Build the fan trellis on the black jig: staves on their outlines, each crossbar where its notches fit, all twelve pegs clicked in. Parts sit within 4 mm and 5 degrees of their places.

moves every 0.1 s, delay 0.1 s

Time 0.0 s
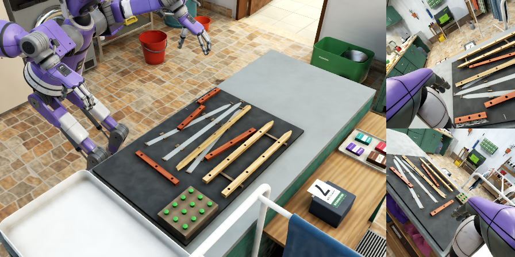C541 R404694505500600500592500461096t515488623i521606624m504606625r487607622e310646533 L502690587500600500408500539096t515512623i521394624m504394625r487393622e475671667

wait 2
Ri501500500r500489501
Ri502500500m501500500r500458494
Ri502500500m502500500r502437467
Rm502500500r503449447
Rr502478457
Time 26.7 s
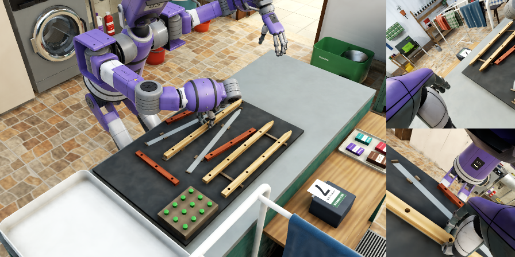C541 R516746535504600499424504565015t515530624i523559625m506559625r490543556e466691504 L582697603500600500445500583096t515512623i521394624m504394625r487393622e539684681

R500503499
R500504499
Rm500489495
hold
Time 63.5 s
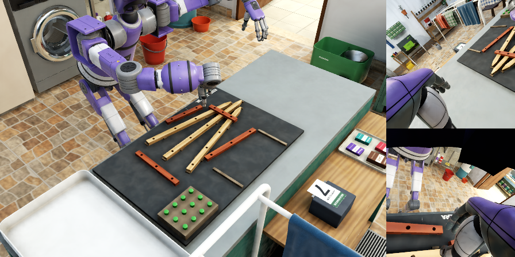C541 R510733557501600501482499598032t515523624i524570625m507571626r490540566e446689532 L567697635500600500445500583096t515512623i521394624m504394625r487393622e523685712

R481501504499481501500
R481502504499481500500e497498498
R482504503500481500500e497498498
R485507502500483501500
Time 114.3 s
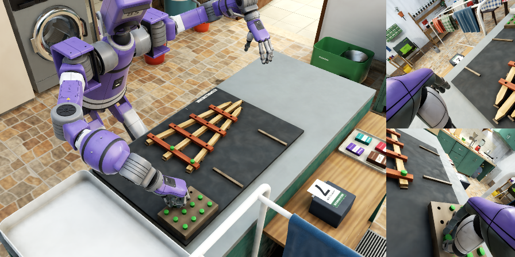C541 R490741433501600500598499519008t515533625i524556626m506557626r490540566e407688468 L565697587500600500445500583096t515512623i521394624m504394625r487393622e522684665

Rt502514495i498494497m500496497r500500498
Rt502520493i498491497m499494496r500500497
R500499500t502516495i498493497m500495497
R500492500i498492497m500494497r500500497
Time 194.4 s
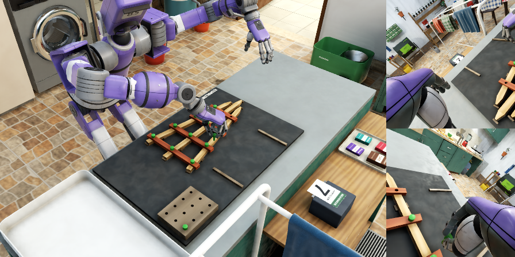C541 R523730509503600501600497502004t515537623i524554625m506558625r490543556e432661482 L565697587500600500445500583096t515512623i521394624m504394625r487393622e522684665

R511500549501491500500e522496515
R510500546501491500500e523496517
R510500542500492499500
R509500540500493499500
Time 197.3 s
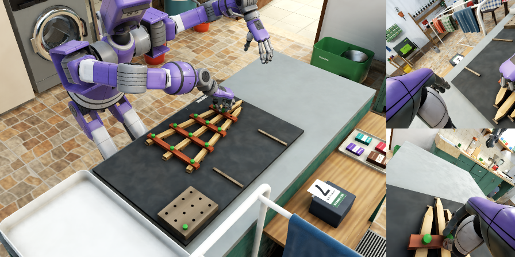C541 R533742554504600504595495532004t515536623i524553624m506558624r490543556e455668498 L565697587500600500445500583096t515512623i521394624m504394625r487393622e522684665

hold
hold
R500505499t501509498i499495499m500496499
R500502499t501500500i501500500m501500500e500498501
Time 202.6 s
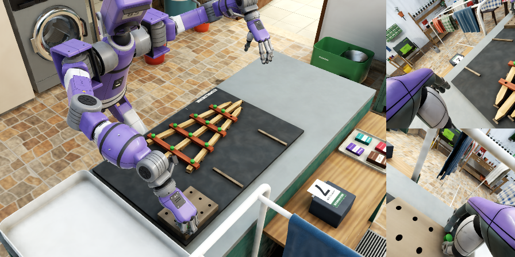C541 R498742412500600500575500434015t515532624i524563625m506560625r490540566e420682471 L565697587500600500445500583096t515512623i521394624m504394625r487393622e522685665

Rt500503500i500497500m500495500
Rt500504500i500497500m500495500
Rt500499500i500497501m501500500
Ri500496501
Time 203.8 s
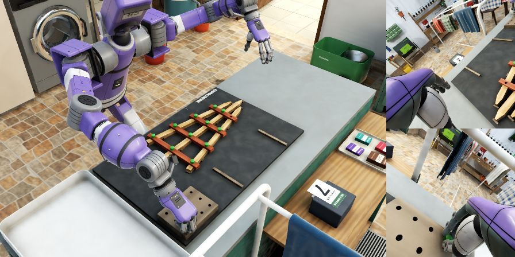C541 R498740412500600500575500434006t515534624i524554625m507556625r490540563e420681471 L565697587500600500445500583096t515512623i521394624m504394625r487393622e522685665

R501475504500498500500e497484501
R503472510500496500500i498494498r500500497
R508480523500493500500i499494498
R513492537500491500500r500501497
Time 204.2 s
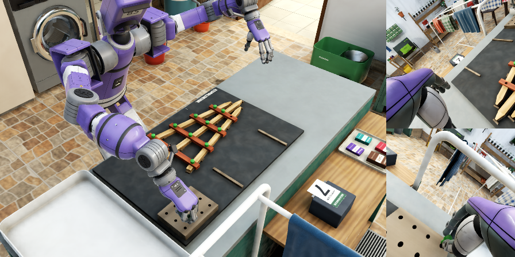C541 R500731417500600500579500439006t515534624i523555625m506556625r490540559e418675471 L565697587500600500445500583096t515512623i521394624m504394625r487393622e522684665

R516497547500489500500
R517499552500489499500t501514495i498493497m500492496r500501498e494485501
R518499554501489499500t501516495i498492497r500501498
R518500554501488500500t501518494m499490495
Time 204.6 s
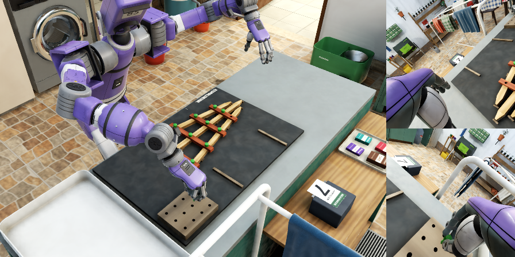C541 R507730438501600499588499452006t515534624i524554625m507556625r490542557e414669472 L565697588500600500445500583096t515512623i521394624m504394625r487393622e522685665

R519500553500488500500r500501499
R519500554500488499500t501515495i498493497m499492496e507492504
R518500554501489499500t501516495i498492497m500491496e510492505
R518500554501488500500t501514495i498493497e514493506
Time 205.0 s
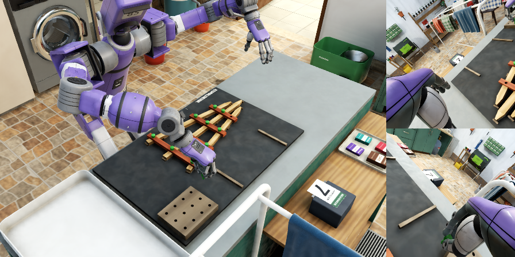C541 R514730462502600500595498468005t515535624i524554625m506556625r490543556e417665474 L565697587500600500445500583096t515512623i521394624m504394625r487393622e522685665

R518500552501488500500t501512496i498494498m500492496e515493507
R519500554501488499500t500511496i499495498m500493496
R518501554500489499500i499495498
R518500554500489499500e521495510
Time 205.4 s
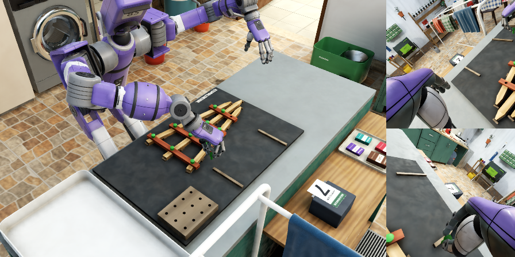C541 R521730484503600500599497484006t515534624i524554625m506556625r490543556e424663477 L565697587500600500445500583096t515512623i521394624m504394625r487393622e522685665

R518500553501488500500e524496512
R518500552501488500500e524497513
R518501552501489499500
R517500550500489499500
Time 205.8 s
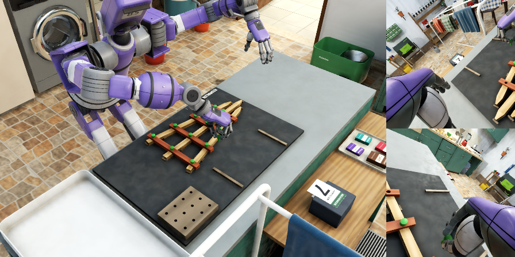C541 R529730507503600501600497501006t515534624i524554625m506556624r490543556e434662483 L565697587500600500445500583096t515512623i521394624m504394625r487393622e522684665

R516500547500490499500
R515499544501491499500e522499516
R514500542501491500500
R513500539500491500500
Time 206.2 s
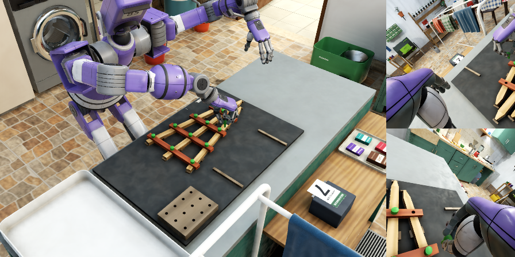C541 R534730526503600502599496515006t515534624i524554625m506556624r490543556e444662490 L565697587500600500445500583096t515512623i521394624m504394625r487393622e522684665

R512501535500492499500
R511500531501493499500
R510500528501494500500e515503514
R509502526500495500500
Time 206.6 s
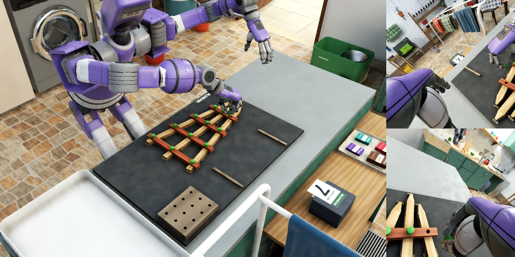C541 R539730540503600503597496525006t515534624i524554625m506556624r490543556e451664496 L565697587500600500445500583096t515512623i521394624m504394625r487393622e522684665

R507506520500495499500
R505511514501496499500
R503513507500497499500
R501512504500498500500i499496499m499492497
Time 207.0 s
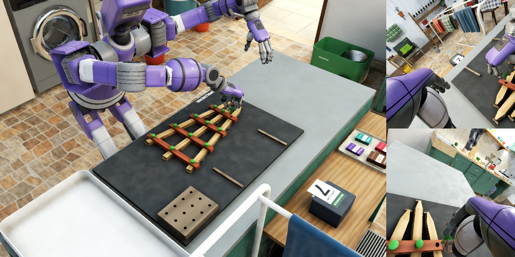C541 R541734546504600503595495531006t515534624i524554625m506556624r490543556e455667499 L565697587500600500445500583096t515512623i521394624m504394625r487393622e522684665

R500507501
hold
hold
hold
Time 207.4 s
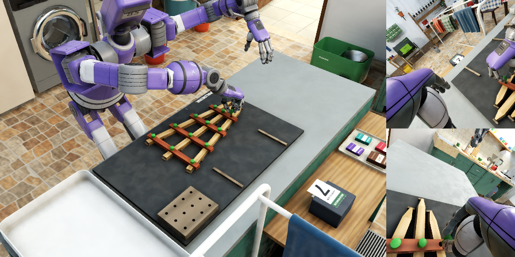C541 R541736547504600503595495532006t515534624i524554625m506556625r490543556e455668499 L565697587500600500445500583096t515512623i521394624m504394625r487393622e522684665

R500502501
R501504501500500501500
R501506501
R501506500
R500507500
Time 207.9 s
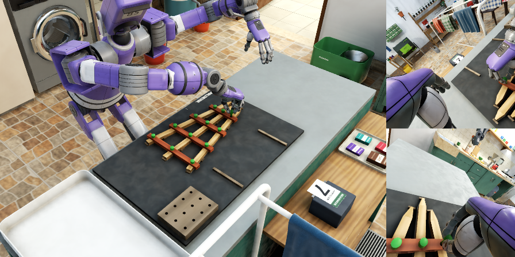C541 R541737547503600503595496532006t515534624i524554625m506556625r490543556e456669499 L565697587500600500445500583096t515512623i521394624m504394625r487393622e522684665

R500508500
R500510500t500513496m500491495
R500512500t501515496i498495498e503504502
R500512500t501517494i498494497m500490494e503504502
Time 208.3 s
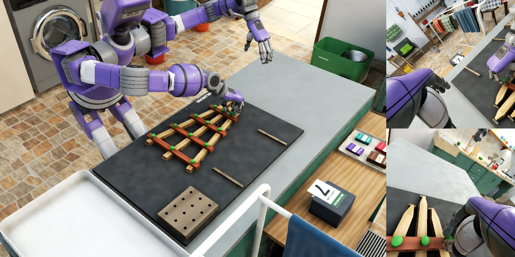C541 R542740547503600504595496532006t515534624i524554625m506556624r490543556e457671499 L565697587500600500445500583096t515512623i521394624m504394625r487393622e522684665

R499513500t501518494e503504502
R499512500m499490495
R500510500
hold
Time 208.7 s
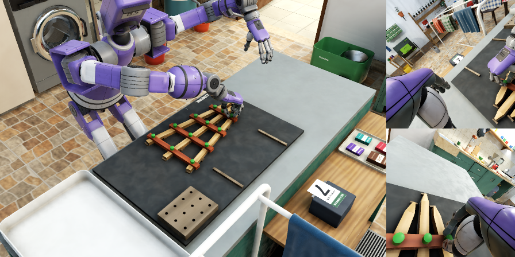C541 R541742547503600503595496532005t515534624i524554625m505556624r490543556e457671500 L565697587500600500445500583096t515512623i521394624m504394625r487393622e522684665

hold
R500504499t501509498i499497499m500495498
R500502499t501500500i500501500m501500500
R500501499t500499500m500501500
R500501499t500498500i500501500m500502500
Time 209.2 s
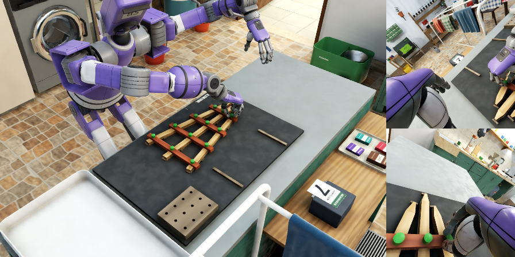C541 R541742547503600503595496532008t515533624i524556625m506557624r490543556e457671500 L565697588500600500445500583096t515512623i521394624m504394625r487393622e522684665

R500500500t500498500i500502500m500502500
R500498500t500497500i500503500m500503500
R500491500t500491500i501513500m500510501r500499504
R500484500t500493500i500513500m500510501r500497506
R500476500i500509500m501507501r500497507
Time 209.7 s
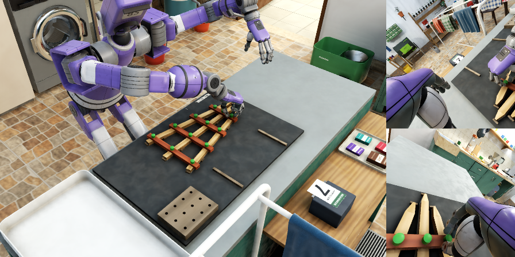C541 R541740547503600503595496532022t515527624i524564625m505564625r490542558e456670499 L565697587500600500445500583096t515512623i521394624m504394625r487393622e522684665

R500471500m501503500r500499506e494486499
R500469500r500500504e495484501
R500470500e496487501
R500473500r500500501e497490501
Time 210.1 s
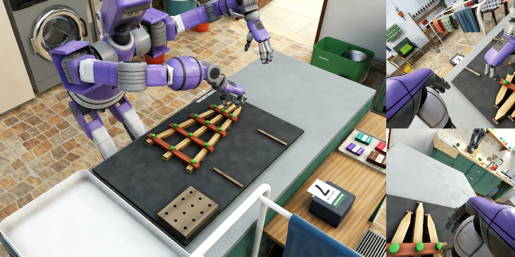C541 R541728547503600503595496532030t515524624i524569625m506569625r490540565e454664499 L565697587500600500445500583096t515512623i521394624m504394625r487393622e522684665

R500475499r500500501e497490501
R500480500e497492501
R500484500e498494501
R500490500
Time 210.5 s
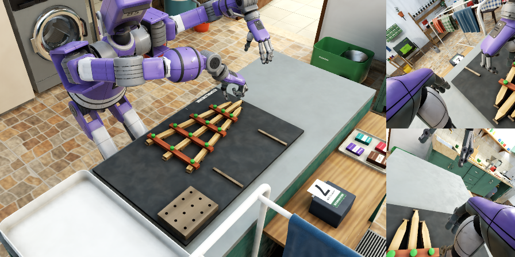C541 R541719547503600503595496532030t515524624i524569625m506569625r490540566e453661499 L565697587500600500445500583096t515512623i521394624m504394625r487393622e522684665

hold
hold
hold
hold
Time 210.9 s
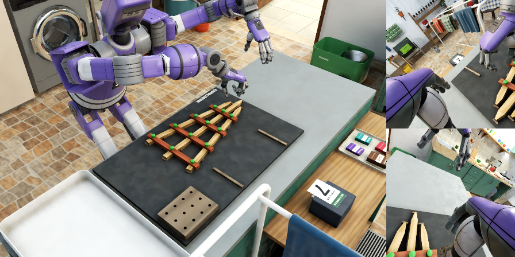C541 R541716547503600503595496532030t515524624i524569625m506569625r490540566e453660500 L565697587500600500445500583096t515512623i521394624m504394625r487393622e522684665

hold
hold
hold
hold
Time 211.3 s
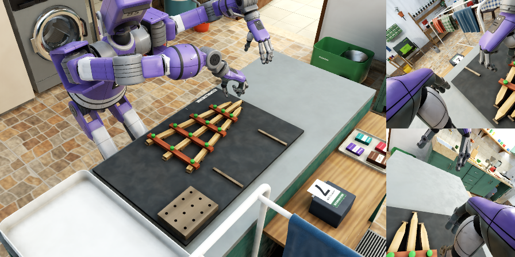C541 R541717547503600503595496532030t515524624i524569625m506569625r490540566e453660500 L565697587500600500445500583096t515512623i521394624m504394625r487393622e522684665

hold
hold
hold
hold
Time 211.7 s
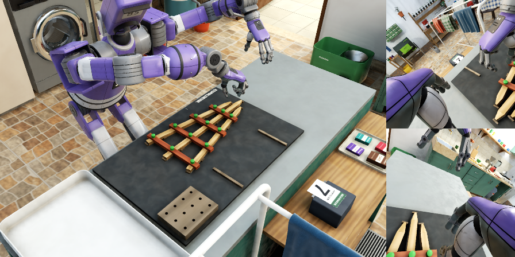C541 R541717547503600503595496532030t515524624i524569625m506569625r490540566e453660500 L565697587500600500445500583096t515512623i521394624m504394625r487393622e522684665

done
